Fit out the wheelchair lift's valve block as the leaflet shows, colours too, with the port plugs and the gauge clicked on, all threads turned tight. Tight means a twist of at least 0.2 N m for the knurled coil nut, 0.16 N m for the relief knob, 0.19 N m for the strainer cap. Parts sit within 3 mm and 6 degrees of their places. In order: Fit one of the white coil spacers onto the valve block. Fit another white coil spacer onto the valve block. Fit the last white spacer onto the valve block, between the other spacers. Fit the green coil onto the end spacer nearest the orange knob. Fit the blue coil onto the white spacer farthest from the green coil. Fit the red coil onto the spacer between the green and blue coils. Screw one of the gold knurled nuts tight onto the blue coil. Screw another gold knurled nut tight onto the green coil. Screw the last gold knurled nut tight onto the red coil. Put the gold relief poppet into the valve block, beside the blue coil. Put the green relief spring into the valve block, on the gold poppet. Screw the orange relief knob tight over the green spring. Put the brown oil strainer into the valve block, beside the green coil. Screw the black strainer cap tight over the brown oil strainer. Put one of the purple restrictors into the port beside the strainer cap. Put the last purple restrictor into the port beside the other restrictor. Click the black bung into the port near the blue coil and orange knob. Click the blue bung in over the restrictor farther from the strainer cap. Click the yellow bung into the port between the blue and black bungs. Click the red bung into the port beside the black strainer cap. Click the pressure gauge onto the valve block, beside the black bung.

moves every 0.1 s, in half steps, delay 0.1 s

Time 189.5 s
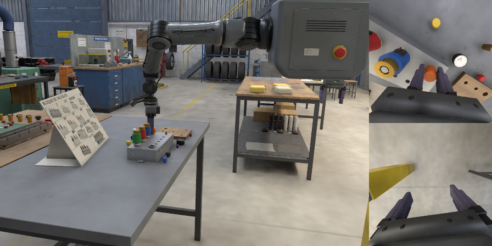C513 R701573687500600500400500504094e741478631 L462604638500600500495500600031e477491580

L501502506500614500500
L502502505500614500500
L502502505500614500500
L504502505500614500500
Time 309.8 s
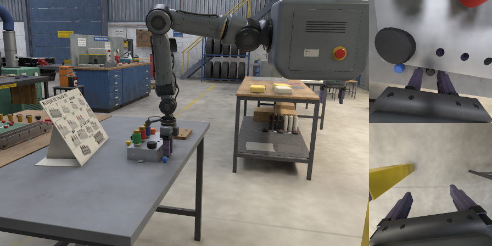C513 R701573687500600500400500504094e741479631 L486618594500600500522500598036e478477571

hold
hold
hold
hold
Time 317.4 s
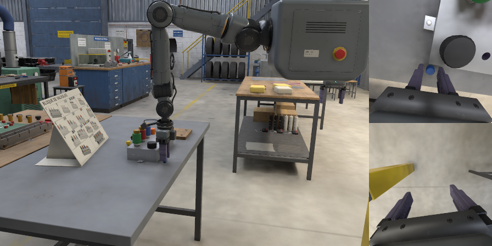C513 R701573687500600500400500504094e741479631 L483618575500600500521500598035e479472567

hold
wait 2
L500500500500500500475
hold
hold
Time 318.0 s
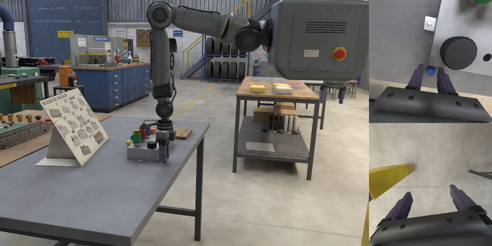C513 R701573687500600500400500504094e741479631 L483618575500600500521500598035e479473567

hold
hold
hold
L501486502
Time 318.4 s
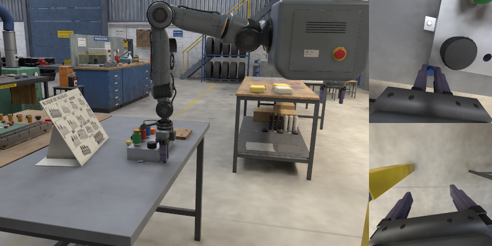C513 R701573687500600500400500504094e741479631 L483618575500600500521500598020e479473567

L501458502
L495426513
L490406531
L483412558
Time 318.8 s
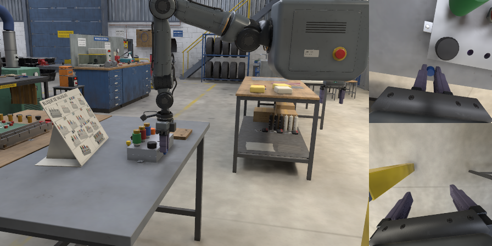C513 R701573687500600500400500504094e741479631 L482606577499600500521500598020e482464564

L476434586
L470464604e497504508
L468490609e482536519
L476512592
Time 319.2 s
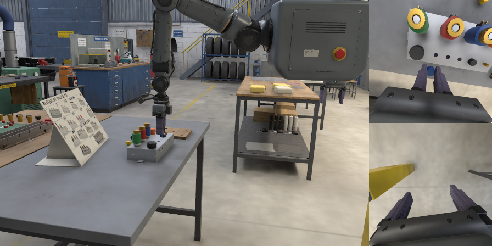C513 R701573687500600500400500504094e741479631 L477594596500600500521500598020e485456562

L486528557
L494534525
L497534508
L498524501
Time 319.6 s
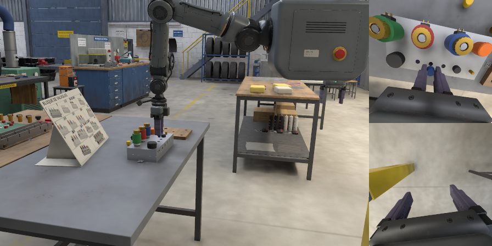C513 R701573687500600500400500504094e741479631 L474600607500600500521500598020e481465568

L500512500
hold
hold
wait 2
L500504500
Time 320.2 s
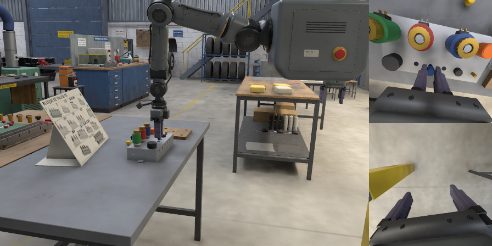C513 R701573687500600500400500504094e741479631 L474602607500600500521500598020e480468569

L500510500
L500512500
L500512500
L500514500
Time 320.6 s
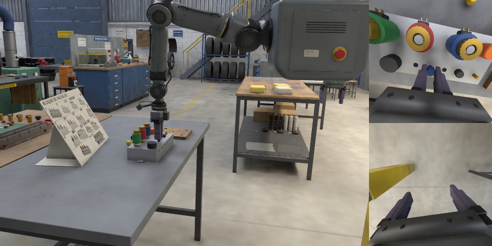C513 R701573687500600500400500504094e741479631 L474604607500600500521500598020e480469570

L502516499
L502514499
L502510499
hold
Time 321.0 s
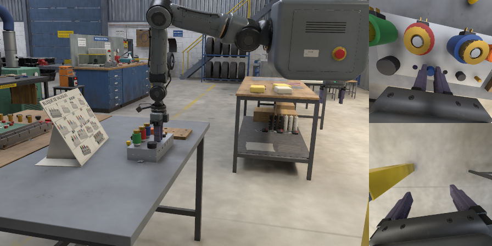C513 R701573687500600500400500504094e741479631 L474606607500600500521500598020e479471570

hold
L504502500
L504498500
L504496500
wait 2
L500500500500500500500
hold
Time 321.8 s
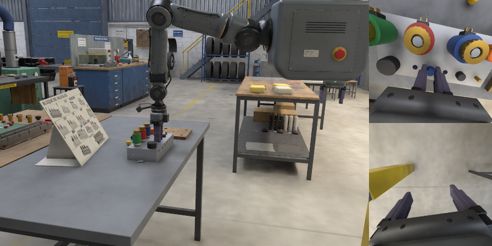C513 R701573687500600500400500504094e741479631 L474606607499600500521500598020e479471570

hold
hold
L502500499500500500515
hold
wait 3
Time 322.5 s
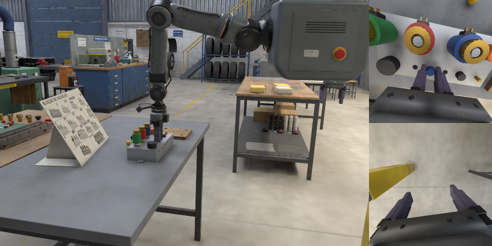C513 R701573687500600500400500504094e741479631 L474606607499600500521500598030e479471570

L498500501
L498488501
L501462502499498498500
L494432505499496498500
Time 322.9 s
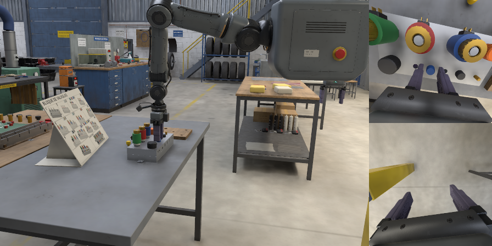C513 R701573687500600500400500504094e741479631 L474604607500600500521500598035e479470570

L479408512500492500500
L461404525500488500500
L437426540500488500500
L417456553499488498500
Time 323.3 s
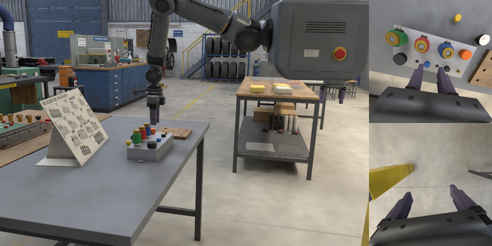C513 R701573687500600500400500504094e741479631 L468585611500600500514500599035e483459565

L405488561499488498500
L401516563500488500500
L405544561501490502500
L418568551498488501500
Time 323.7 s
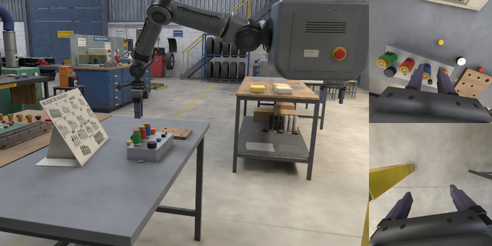C513 R701573687500600500400500504094e741479631 L447584625501600500505500600035e480467572

L438592537498488501500
L462602522501490502500
L483588510501492502500
L494564505499496503500
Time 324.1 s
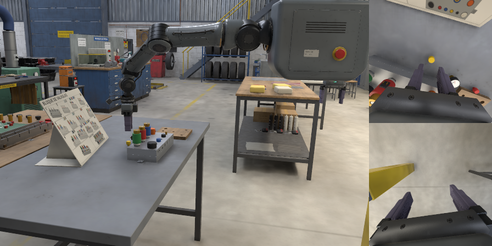C513 R701573687500600500400500504094e741479631 L435604632501600500497500600035e478494583

L495544504
L498530501
hold
L500504500
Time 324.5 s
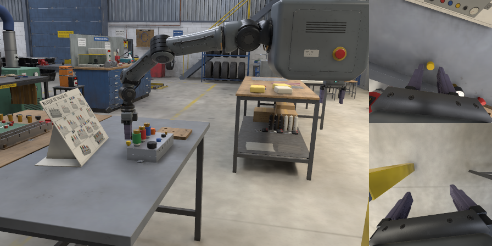C513 R701573687500600500400500504094e741479631 L435612632501600500496500600035e480504587

L498502501
hold
hold
hold
L498514501
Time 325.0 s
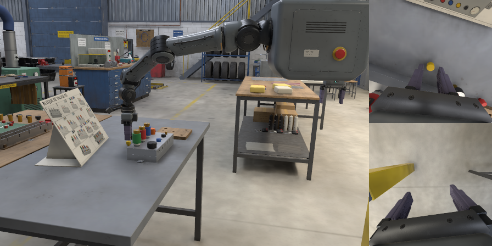C513 R701573687500600500400500504094e741479631 L435613632500600500496500600035e480505587

L497528499
L500528500
L500518500
L498508501
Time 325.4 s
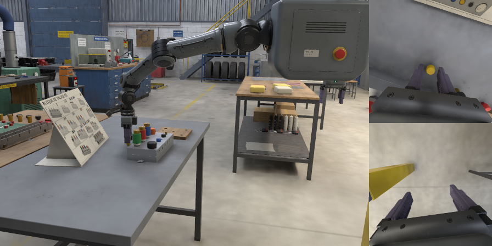C513 R701573687500600500400500504094e741479631 L435617632500600500496500600035e481509589

L498502501
L500502500
hold
hold
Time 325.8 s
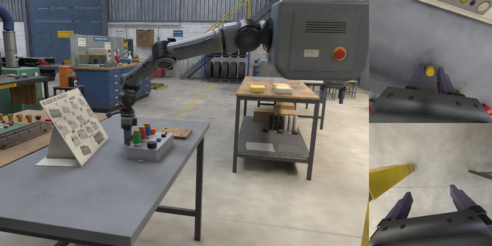C513 R701573687500600500400500504094e741479631 L434618632500600500496500600035e481510590

hold
L500500500500498500475
hold
L500500500500500500500
hold
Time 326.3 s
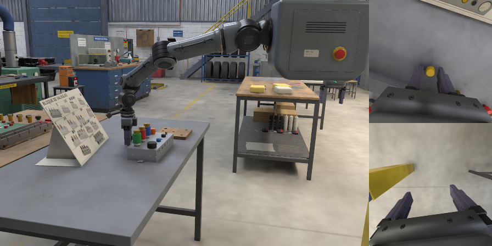C513 R701573687500600500400500504094e741479631 L434618632500600500495500600035e481510590

hold
hold
hold
hold
L500482500500496500500
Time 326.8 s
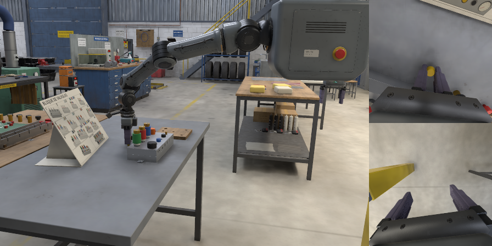C513 R701573687500600500400500504094e741479631 L434618632500600500496500600020e481510590

L500454500500490500500
L501420497500480500500
L511392495500468500500
L526378490500460500500
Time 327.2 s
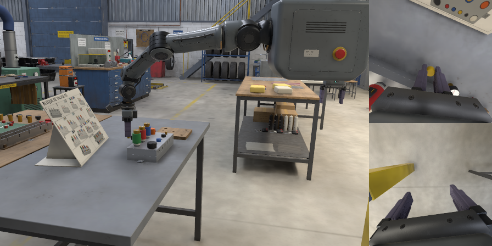C513 R701573687500600500400500504094e741479631 L435605632500600500484500599020e479501586

L546380486499458498500e502370457
L568402476499458498500e512390448
L592434465501458497500e517408442
L610472456501458497500e518434443
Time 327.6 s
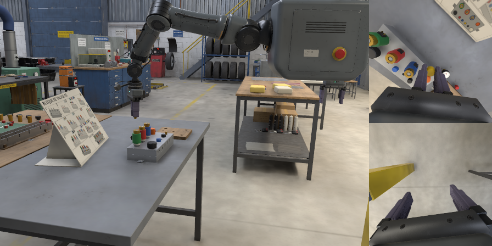C513 R701573687500600500400500504094e741479631 L446582628499600500454499589020e479473576

L618504455499458498500
L610538461499458498500
L591568467501460497500
L561578479501466497500
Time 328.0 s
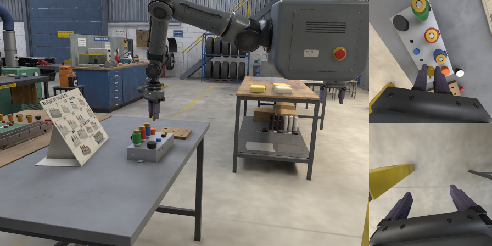C513 R701573687500600500400500504094e741479631 L470585619499600500429500570020e482463566

L531572490500474500500
L510558498500486500500
L502542499500494500500
L499526498
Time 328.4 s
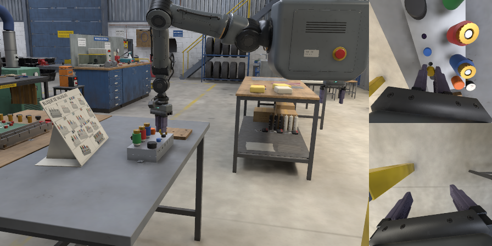C513 R701573687500600500400500504094e741479631 L476600617500600500418500557020e479471569

hold
L498502501
hold
hold
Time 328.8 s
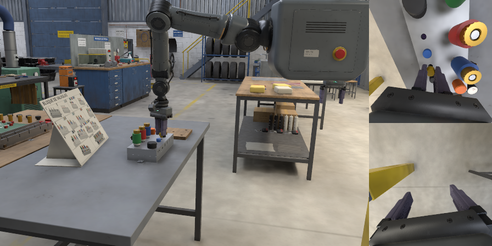C513 R701573687500600500400500504094e741479631 L476602617500600500418500557020e479474571

hold
L500504500
L499510498
L501512497
L502514499
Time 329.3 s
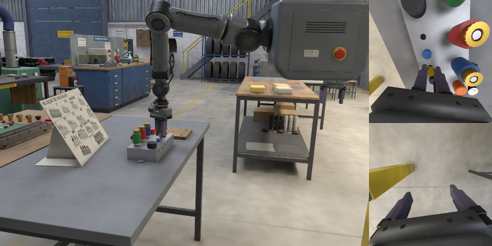C513 R701573687500600500400500504094e741479631 L476604617500600500418500557020e479474571

L500514500
L500514500
L500512500
L501510502
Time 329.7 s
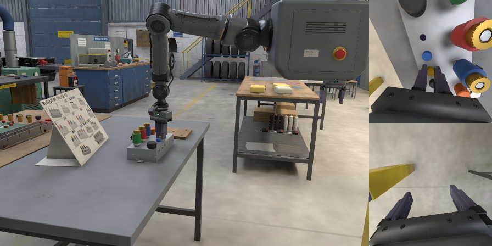C513 R701573687500600500400500504094e741479631 L476607616500600500418500557020e478476572

hold
L501506502
L501500502
L501496502
L501494502
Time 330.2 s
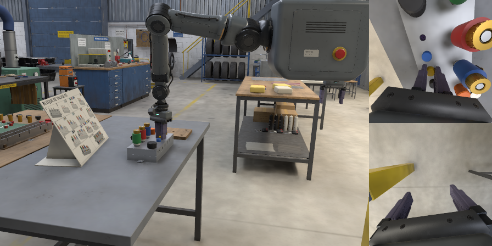C513 R701573687500600500400500504094e741479631 L476607616500600500418500557020e478476572

hold
hold
L500500500
hold
hold
hold
L500500500500500500515
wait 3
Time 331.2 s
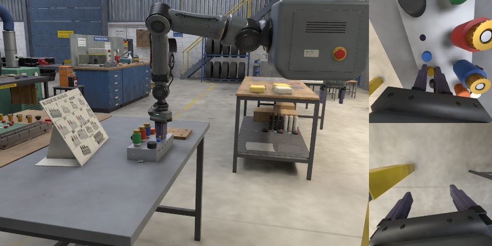C513 R701573687500600500400500504094e741479631 L476607616500600500418500557020e478476572

hold
hold
L501490502
L501468502
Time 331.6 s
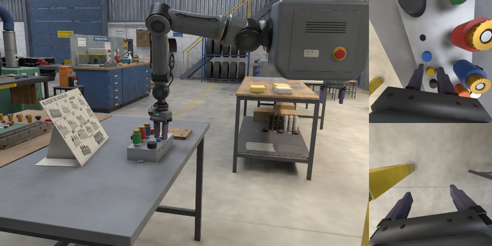C513 R701573687500600500400500504094e741479631 L476607616500600500418500557035e478476572

L497454512500506500500
L491460537498520501500
L484472567496534502500
L477484594495544504500
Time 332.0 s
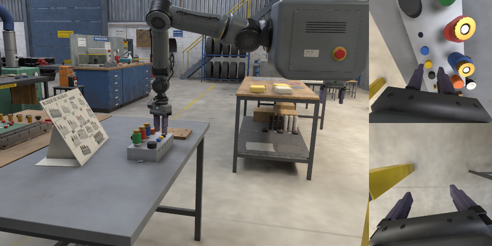C513 R701573687500600500400500504094e741479631 L475599620499600500422500563035e479473571

L474494611494550507500
L472500616496552506500
L473504618496552506500
L472504616497552508500
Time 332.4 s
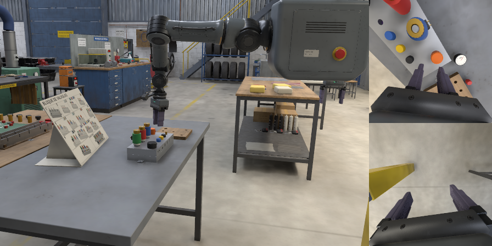C513 R701573687500600500400500504094e741479631 L470597643495600498450500586035e478489582

L474506617497554508500
L473510618498554510500
L474518615500552509500
L474530606502550508500
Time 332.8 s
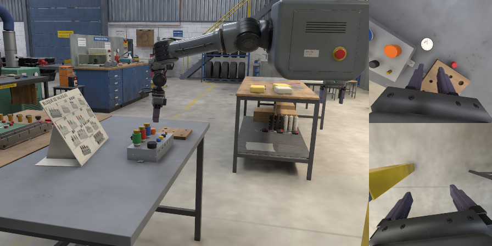C513 R701573687500600500400500504094e741479631 L464598668490599498488500599035e484509601

L477540585502542508500
L485544553502530508500
L491542524501516506500
L494536505502506504500
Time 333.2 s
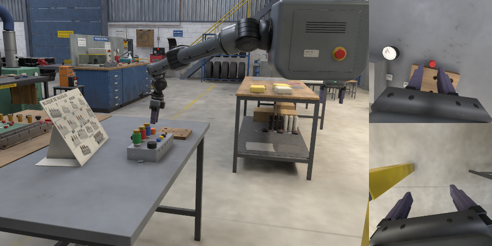C513 R701573687500600500400500504094e741479631 L461606687486599503519500598035e496515620

L496526502
L496514502
hold
L498500501
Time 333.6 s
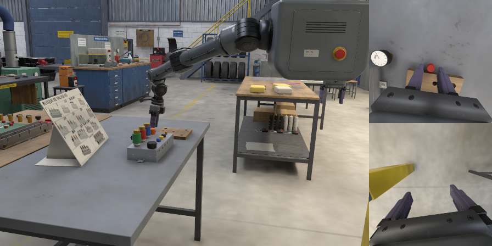C513 R701573687500600500400500504094e741479631 L460612687485599503521500598035e499518622

hold
hold
hold
L500514500
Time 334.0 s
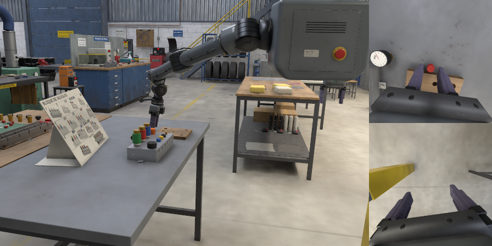C513 R701573687500600500400500504094e741479631 L460612687485599504521500598035e498518622

L502528499
L502530499
L501520502
L498510501
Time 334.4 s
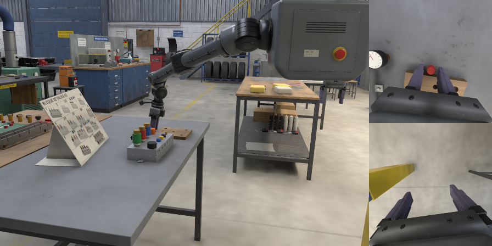C513 R701573687500600500400500504094e741479631 L460616687485599503521500598035e501520624

L500504500
hold
hold
hold
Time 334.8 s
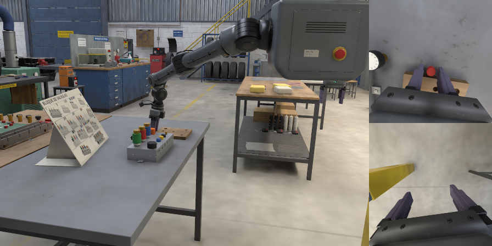C513 R701573687500600500400500504094e741479631 L460618687485599504521500598035e502520625

L500500500500500500475
hold
hold
hold
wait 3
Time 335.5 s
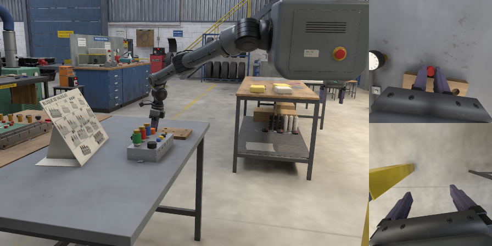C513 R701573687500600500400500504094e741479631 L460618687485599504521500598020e502520625

hold
L500484500500498500500
L499454498500492500500
L500422485500482500500
L503400463499472498500e442452441
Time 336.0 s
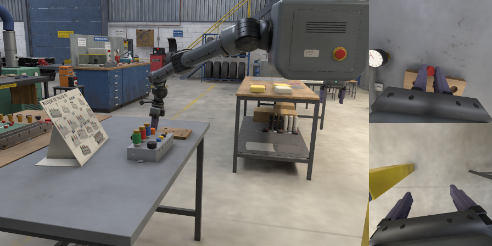C513 R701573687500600500400500504094e741479631 L460613687485599503519500598020e499519622

L509400434499466498500
L513418404497464499500
L515444383497464499500
L517468374499464498500
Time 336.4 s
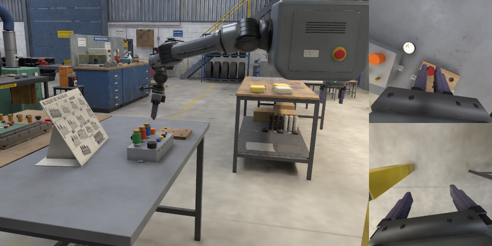C513 R701573687500600500400500504094e741479631 L462593674484599500495499600020e485508605

L520484370499464498500
L521490367498464496500
L521492367498464496500
L520494366499464498500
